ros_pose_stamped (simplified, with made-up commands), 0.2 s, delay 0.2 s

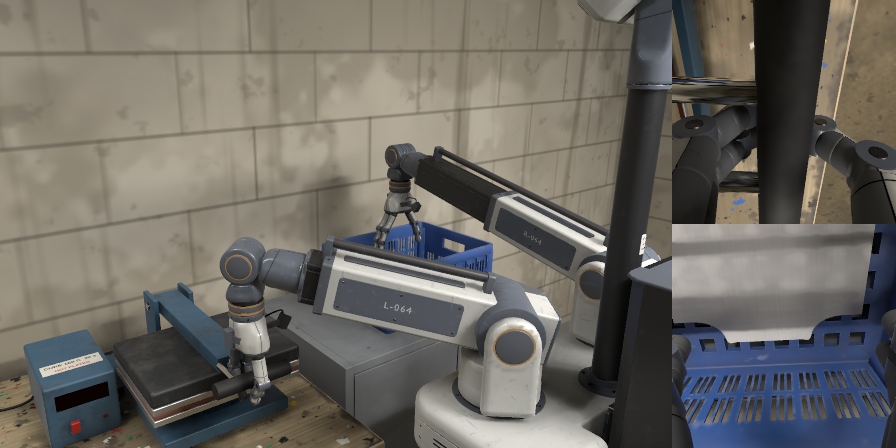R 683 -170 1081, 0 0 -100, 0 100 0, 126, tips 0 -75 146, 12 74 147, -12 74 147. L 325 483 1028, -1 -1 -100, -100 1 1, 4, tips 0 10 145, 12 -8 147, -12 -13 147. Camera -481 876 1595, 78 -56 -28, -58 -81 -1
right_pose: {position: {x: 0.6831, y: -0.1699, z: 1.0814}, orientation: {x: 0.000, y: -1.000, z: 0.000, w: 0.001}}
right_gripper: {position: 0.1261}
right_thumb: {thumb_x: 0.0000, thumb_y: -0.0749, thumb_z: 0.1456}
right_index: {index_x: 0.0115, index_y: 0.0736, index_z: 0.1467}
right_middle: {middle_x: -0.0115, middle_y: 0.0736, middle_z: 0.1467}
left_pose: {position: {x: 0.3246, y: 0.4832, z: 1.0285}, orientation: {x: 0.705, y: -0.709, z: 0.000, w: 0.005}}
left_gripper: {position: 0.0037}
left_thumb: {thumb_x: 0.0000, thumb_y: 0.0103, thumb_z: 0.1454}
left_index: {index_x: 0.0115, index_y: -0.0082, index_z: 0.1471}
left_middle: {middle_x: -0.0115, middle_y: -0.0128, middle_z: 0.1472}

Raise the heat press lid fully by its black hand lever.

right_pose: {position: {x: 0.6830, y: -0.1697, z: 1.0814}, orientation: {x: 0.000, y: -1.000, z: 0.000, w: 0.001}}
left_pose: {position: {x: 0.3247, y: 0.4834, z: 1.0373}, orientation: {x: 0.708, y: -0.706, z: 0.008, w: -0.005}}
left_gripper: {position: 0.0000}
left_thumb: {thumb_x: 0.0000, thumb_y: 0.0064, thumb_z: 0.1454}
left_index: {index_x: 0.0115, index_y: -0.0039, index_z: 0.1470}
left_middle: {middle_x: -0.0115, middle_y: -0.0084, middle_z: 0.1462}
